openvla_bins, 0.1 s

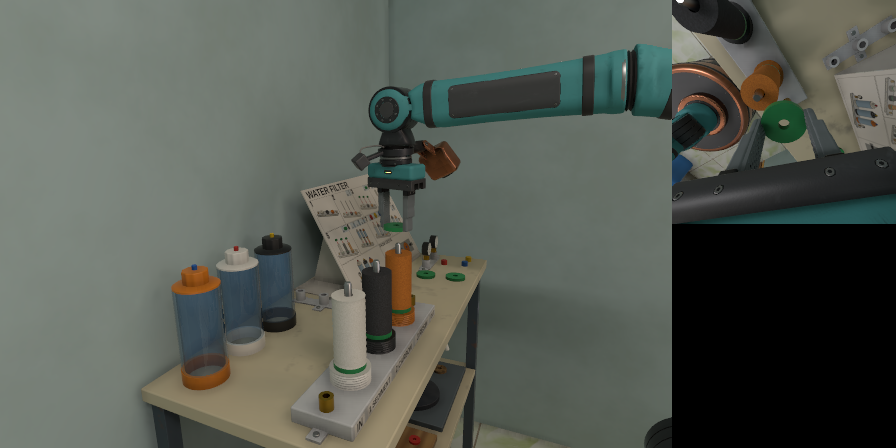R 123 -2 874, 4 97 24, -69 -14 71, 47. Camera 421, -3 -97 -23

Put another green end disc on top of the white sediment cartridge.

119 127 108 128 128 128 87
